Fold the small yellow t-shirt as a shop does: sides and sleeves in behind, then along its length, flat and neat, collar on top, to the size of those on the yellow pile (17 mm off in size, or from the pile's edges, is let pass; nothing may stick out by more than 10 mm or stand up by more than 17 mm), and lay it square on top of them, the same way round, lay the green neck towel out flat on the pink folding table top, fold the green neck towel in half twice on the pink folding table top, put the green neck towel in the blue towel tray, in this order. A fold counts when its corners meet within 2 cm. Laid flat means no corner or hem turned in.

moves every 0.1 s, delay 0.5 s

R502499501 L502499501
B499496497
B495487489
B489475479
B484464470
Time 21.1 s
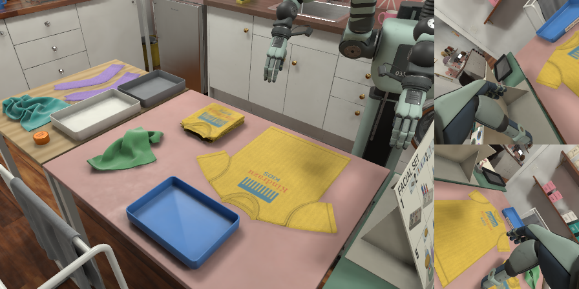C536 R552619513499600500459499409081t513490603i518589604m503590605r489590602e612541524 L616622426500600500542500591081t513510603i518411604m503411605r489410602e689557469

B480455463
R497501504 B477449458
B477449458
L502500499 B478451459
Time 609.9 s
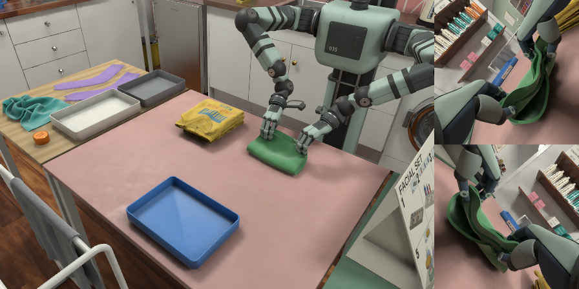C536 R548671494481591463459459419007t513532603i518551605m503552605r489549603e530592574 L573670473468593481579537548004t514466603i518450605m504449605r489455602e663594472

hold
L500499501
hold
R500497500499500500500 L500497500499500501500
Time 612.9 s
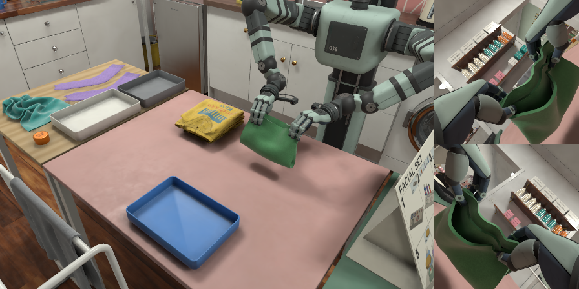C536 R535646478468571437468429437007t513533602i517552605m503552605r489549603e536579571 L559645458440571463560571537004t514465603i518449605m503449605r489455602e663592472

R495496495498501500500 L496497495
L498498498499500501500
R499499500
hold
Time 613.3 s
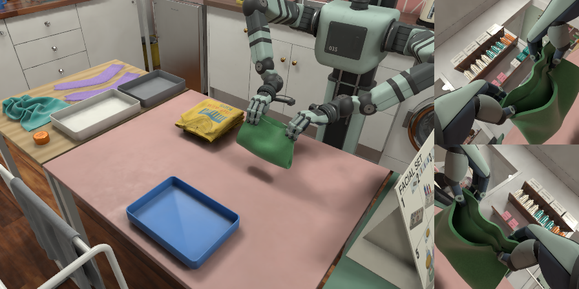C536 R532644475467568435470427439007t513533602i517552605m503552605r489549603e537579570 L556643455438568462558573536004t514465603i518449605m503449605r489455602e662593472

hold
L500499501
hold
hold
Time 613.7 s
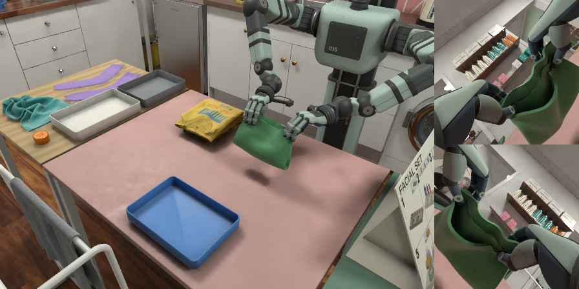C536 R530643473467567434469426441007t513533602i517552605m503552605r489549603e537580569 L555643453436567462557574535004t514465603i518449605m503449605r489455602e661594472

hold
B502499500
B509498500
L500499501 B517496500
B525494500
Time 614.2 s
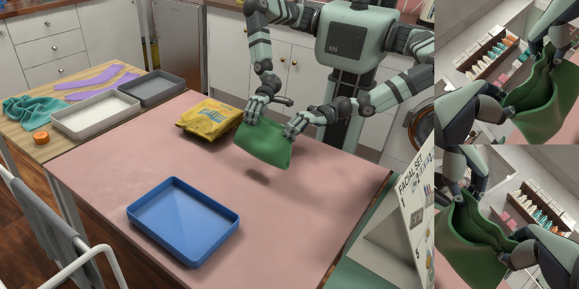C536 R530643473467567434469426441007t513533602i517552605m503552605r489549603e537580569 L555643453436567461557575535004t514465603i518449605m503449605r489455602e660594472

B533493500
B540492500
B543490500
B547489500
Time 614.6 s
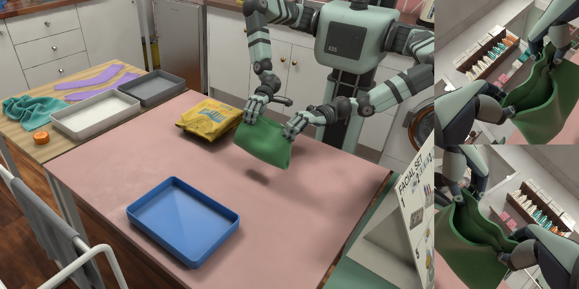C536 R529642472466567433470425441007t513533602i517552605m503552605r489549603e536580568 L553642452436566461557575534004t514465603i518449605m503449605r489455602e659594472

B549489500
B549489500
B548489500
B546489500
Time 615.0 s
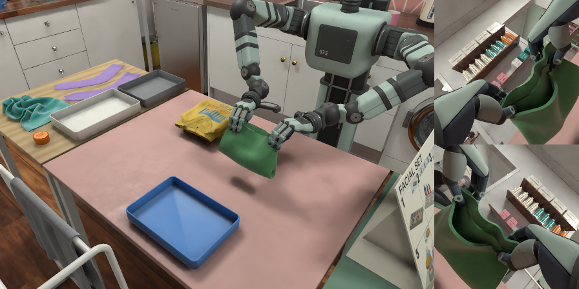C536 R514643460467567434469426440007t513533602i517552605m503552605r489549603e520580557 L538643440436567462557575535004t514465603i518449605m503449605r489455602e644594460

B541491500
B536492500
B530493500
R502498502500500501500 B522495500
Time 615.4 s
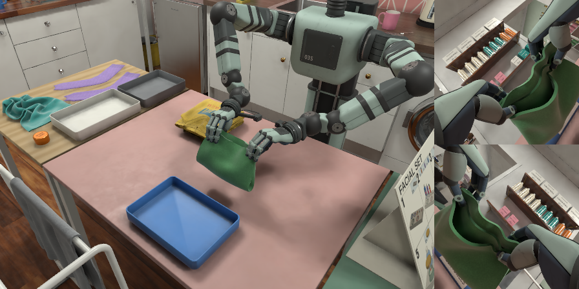C536 R496643447467567434469426440007t513533602i517552605m503552605r489549603e503580543 L521643426436567461557574535004t514465603i518449605m503449605r489455602e626594446

B514497500
hold
hold
hold
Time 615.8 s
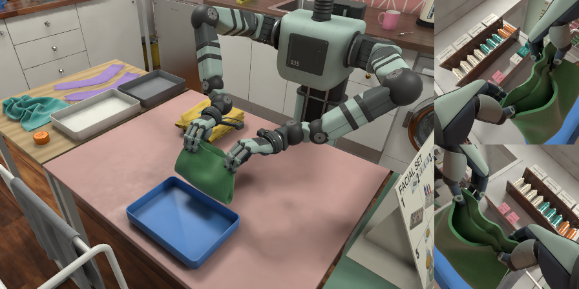C536 R484643437467567434469426440007t513533602i517552605m503552605r489549603e492580535 L508643417436567461557574535004t514465603i518449605m503449605r489455602e616594438

hold
hold
hold
hold
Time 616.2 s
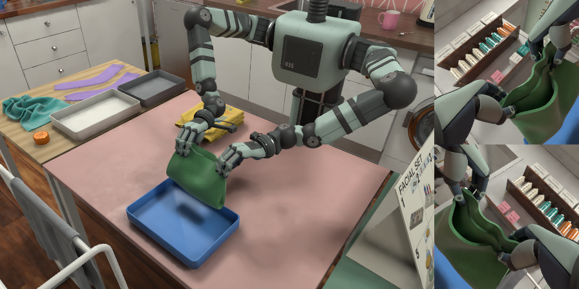C536 R480643434466567434470426440007t513533602i517552605m503552605r489549603e487579531 L504643414436567461557574535004t514465603i518449605m503449605r489455602e610594434

hold
hold
hold
R498500498 L498500498
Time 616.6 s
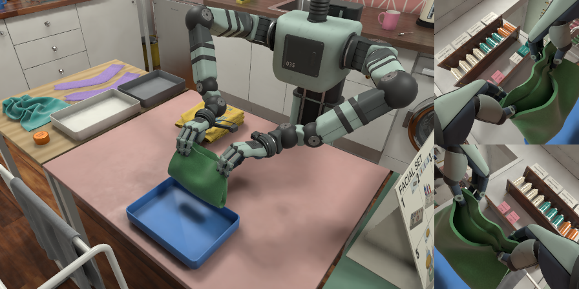C536 R480643434466567434470426440007t513533602i517552605m503552605r489549603e487580531 L505643414436567461557574535004t514465603i518449605m503449605r489455602e610594434

R496500495 L497500496
R496500494 L496499494
R496499494499500500500 L496499493
R495499493 L495499494499500501500
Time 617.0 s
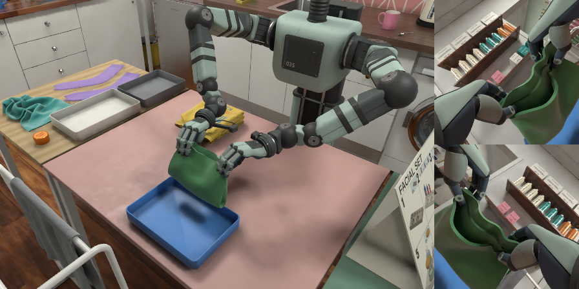C536 R480643435466567434470426440007t513533602i517552605m503552605r489549603e487580531 L505642414436567461557575535004t514465603i518449605m503449605r489455602e610594434

R495500493499500501500 L494500494
R495500493 L494500493
R494501492 L494500492500500501500
R493501491499500500500 L494501492
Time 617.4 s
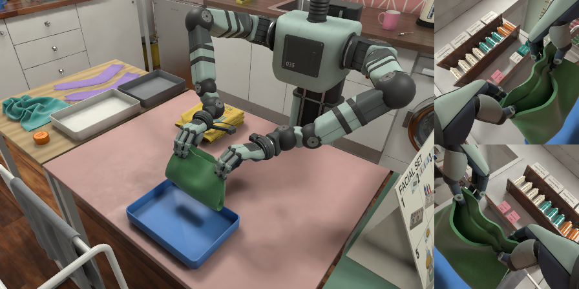C536 R478643432466567434470426441007t513533602i517552605m503552605r489549603e487581530 L503643411436567461557574535004t514465603i518449605m503449605r489455602e609594434

R493500491 L494502492
R493501492498500501500 L494501491499500501500
R493501492 L494501491
R493501491 L493502491
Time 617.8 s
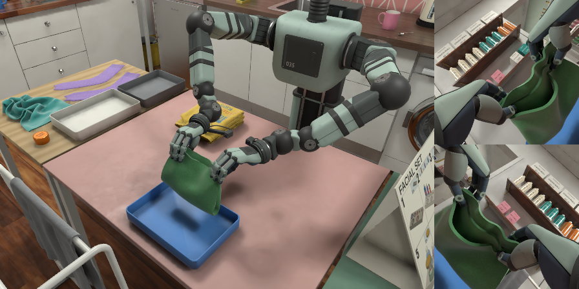C536 R476644428466566433470425441007t513533602i517552605m503552605r489549603e488583528 L500643408436566461556575534003t514465603i518449605m503449605r489455602e607595434

R492502491 L492501491500500501500
R491502491499500501500 L492502491499500501500
R491503490 L492503490499499501500
R491504489498500500500 L491504489499499501500
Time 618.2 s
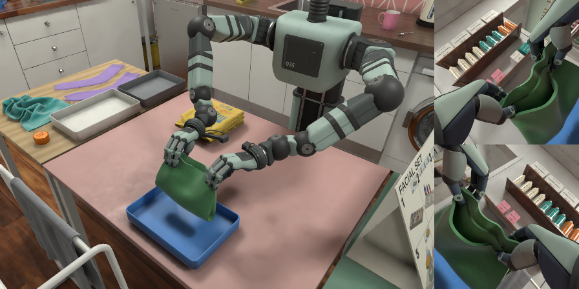C536 R473645424466565432471424442007t513533602i517552605m503552605r489549603e489586526 L497644404435565461556576534003t514465602i518449605m503449605r489455602e604597435

R491504489 L490504489499500502500
R491505490499500501500 L491506490
R491506491499500501500 L492506490
R492507491499500501500 L492506491499500501500
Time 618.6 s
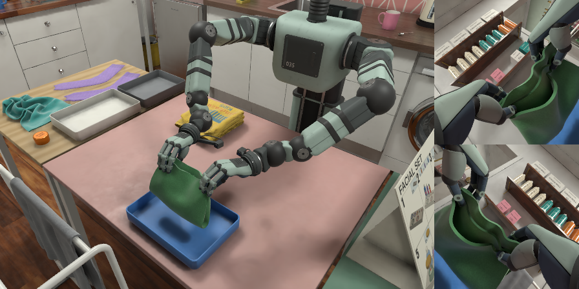C536 R468646418465564431472423443007t513533602i517552605m503552605r489549603e491591523 L493645398434564460555577533003t514465602i518449605m503449605r489455602e599601437

R492507492 L493507492
R494508494499500501500 L495508493
R495508495 L496508494
R497509497 L497510496
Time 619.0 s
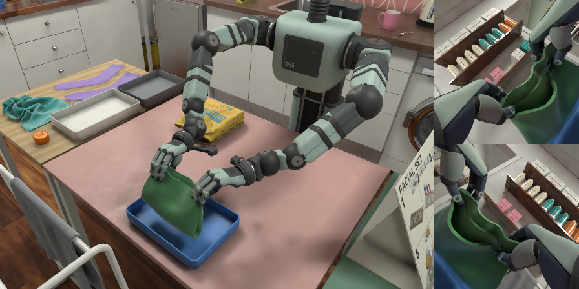C536 R464649413465563430472422444007t513533602i517552605m503552605r489549603e493598519 L488648393433563460554578532003t514465602i518449605m503449605r489455602e593606439

R498512498 L498511498
R498513499501500499500 L498512499501500499500
R500513499502500499500 L499513499
R500511501502501499500 L501512501501499498500
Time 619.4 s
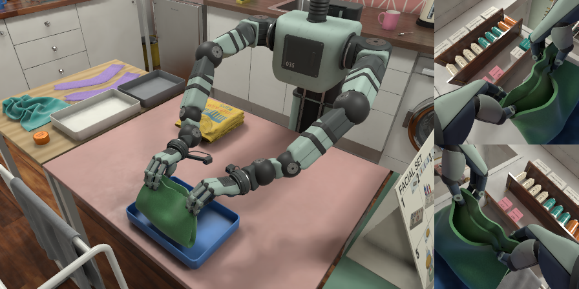C536 R461652410465562430473421444007t513533602i517552605m503552605r489549603e495604517 L486652390433562459553578532003t514465602i518449605m503449605r489455602e590611442

R501510503502501499500 L502510503501499497500
R504508506504500498500 L504507505502500496500
R507506509506500497500 L507506508504500495500
R508504510506500497500 L509504509504500494500
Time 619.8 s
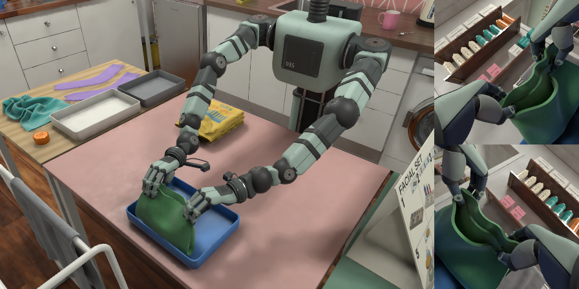C536 R460659408466563431472423443007t513533602i517552605m503552605r489549603e499614515 L484658388434563460554577533003t514465602i518449605m503449605r489455602e584619447

R509504509506500497500 L508504511504501493500
R507504509507500497500 L507504510503500493500e507493494
R506504508507500497500 L506504508503500494500e505496496
R505504507506500497500 L505504507504500494500
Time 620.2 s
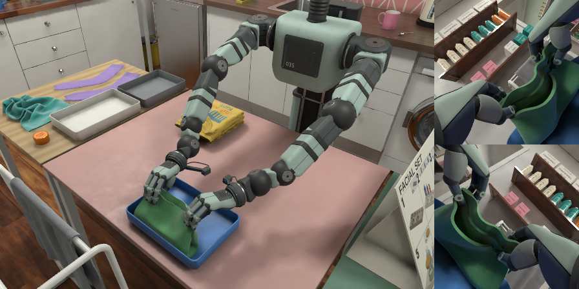C536 R461663409467569435469427439007t513533602i517552605m503552605r489548603e499613516 L485663389438569462558573536004t514465603i518449605m503449605r489455602e585618446

R505504506506500496500 L505503506504500494500
R505503506506500496500 L505503507503500494500
R505502506505500498500 L505502506503500495500
R504501504503500499500 L503501504
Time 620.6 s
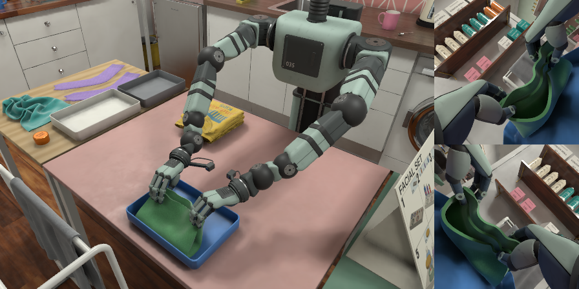C536 R464666413471576442466435432007t513532603i517552605m503552605r489548602e496607517 L488666393445576466565565540004t514465603i518449605m503449605r489455602e589613442

hold
hold
hold
hold
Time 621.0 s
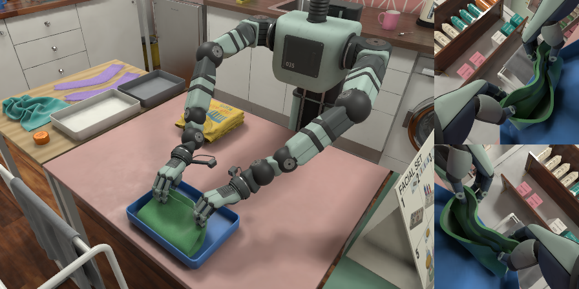C536 R466668415474582449463443427007t513532603i517552605m503551605r489548602e496603517 L490668395452582470570557543004t514466603i518450605m503449605r489455602e590609441

hold
R501500503502500499500 L502501502501500498500
R502503504504500498500 L503503503502500496500
R503504504504500498500 L503504504502500496500
R504505504505500497500 L503505505503500495500
R504506504506500497500 L503506505504500495500
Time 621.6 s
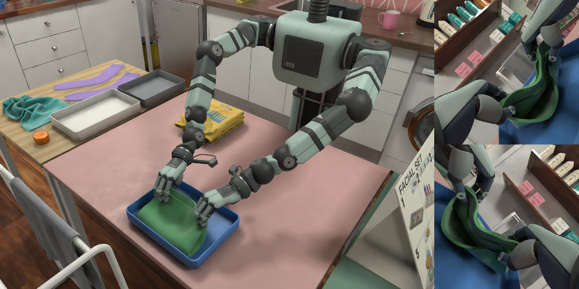C536 R466668415475583450463444426007t513532603i517552605m503551605r489548602e496603517 L490668395452583471571556543004t514466603i518450605m503449605r489455602e590609441

R502506504506500497500 L502506504503500495500
R502507504505500497500t502515494 L502507503503500494500
R502507503505500497500 L502507503503500494500
R502507503505500498500 L502506503503500495500
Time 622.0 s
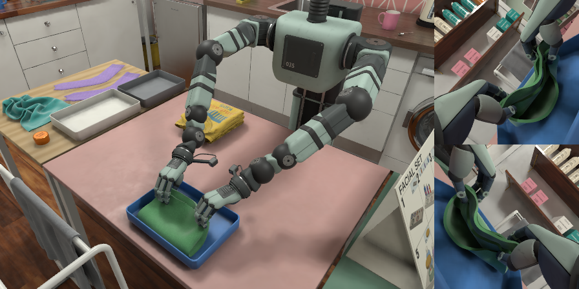C536 R467670416477586455461449423007t513532603i517551605m503551604r489548602e496602517 L491670396457586473573551545004t514466603i518450605m503449605r489455602e590607441

R502506502505500498500 L502506502503500496500
R502506502504500498500r500499500 L501506502502500496500
R501505502503500498500 L501505502502500497500
R501503502502500499500 L501503501501500498500
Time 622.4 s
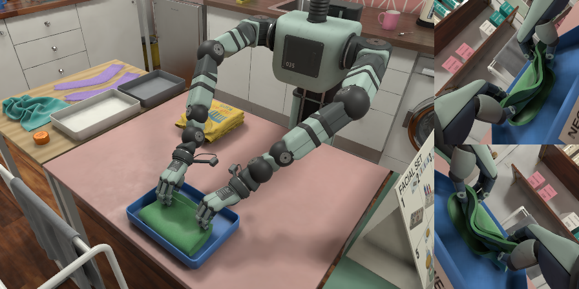C536 R467673417481590461459457419007t513531603i517551605m503551604r489548602e497603516 L492673398463590478577543547004t514466603i518450605m503450605r489455602e588607442

L501501501
hold
hold
hold
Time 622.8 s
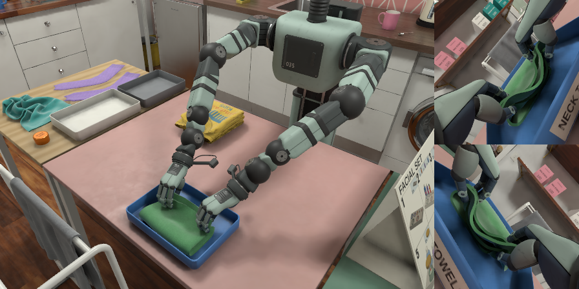C536 R468677418484593468458464416007t513531603i517550605m503551604r489547602e498605515 L492676398470594482580535549004t514466603i518450605m503450605r489455602e585608444

R501502502502500499500 L500500501502500497500
R501501502503500498500 L500500501503500495500
R501501503503500498500t501511496i500493498m500497500r500501500 L501499501503500495500t500490496i500509498m500503499r500499500
R501501503503500498500t500501500i500499500m500501501r500504500 L501499501503500495500t499500500i500502500m500501500r500495500
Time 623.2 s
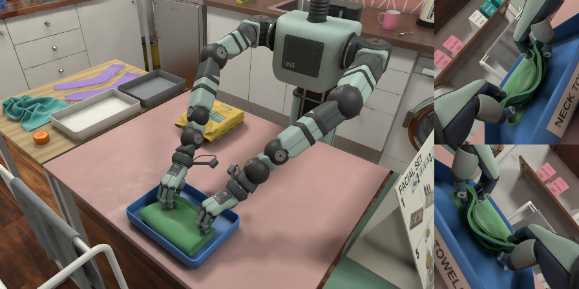C536 R468677418484594469458465416007t513531603i517550605m503550604r489547602e499605515 L493677398471594482580534549004t514466603i518450605m503450605r489455602e585608444

R502501503503500499500t499494501i501503501m500503501r500507500 L502499501503500495500t499507501i500498500m500498500r500493500
R502501503503500499500 L502500502502500496500m500499501r500495500
R502501503502500499500t499492501i500505501m500505501r501507500 L502500502501500497500t499508501i500495500m500495501r500494500
R502500503502500499500t499496500i500503500m501503501r501504500 L502500501501500498500t499504500i500497500m500497500r500498500
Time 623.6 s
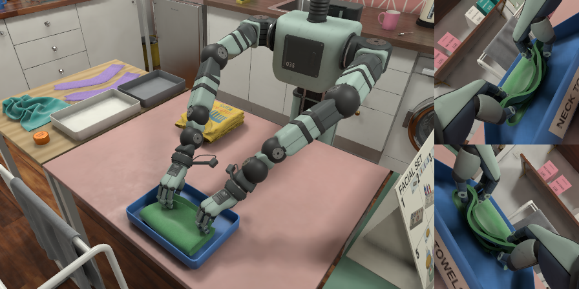C536 R468677418486595472457469415007t514531603i517550605m503551604r489548602e499605514 L493677398476596486582528550004t514467603i518450605m503450605r489454602e583608446

Rt499495500i500506500m501506501r501507500 L502499502501500499500t500505500i500494500m500494500r500495500
R501501503t499500500i500503500m500503501r500503500 Lt500501500i500497500m500496500r500499500
R502501503t500497500i500506500m500507500r500505500 L503499502t500503500i500493500m500493500r500495500
R502501503501500500500t500499500m500504500r499502500 L503500502500500499500r500497500
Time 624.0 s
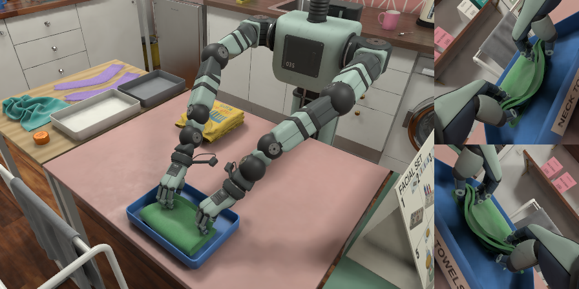C536 R469677419488596475457472414016t513525604i518553605m503553605r489554602e500604514 L493677399482598489583521551013t513474604i518448605m503448605r489448602e580607447

Rt501496500i500506500m500507500r499503500 L503500502t500504500i499494500m500493500r500496500
R501500503t500499500m500504500r499500500 L503500502t500502500m500496501
R501500503500500499500t500496500i500505499m500506500r500502500 L503499502501500500500t500503500i500495500m500495501r500497500
R501500503501500499500 Lt500503500m500496501r500497500
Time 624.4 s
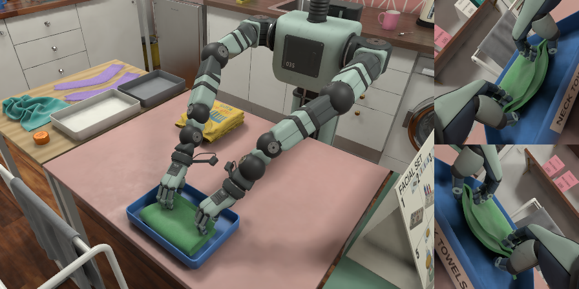C536 R469677420488596476457474414024t512521605i518558605m504557605r490559602e500604514 L493677399483598490584520551021t512478604i518444605m503444605r489445602e580607448

R502501503t500496500i500504499m500505500r500503500 L502500502t500504500i500496500m500496500r500496500
Rt500497500i500503500m500504500r500504500 L503500502500500499500m500497500
R501500503t500497500i500503501m500504501r500504500 Lt500503500i500497501m500497500r500497500
R501500503501500500500t500497500i500503501m500504501r501504500 L502500502t500503500m500497500r500497500
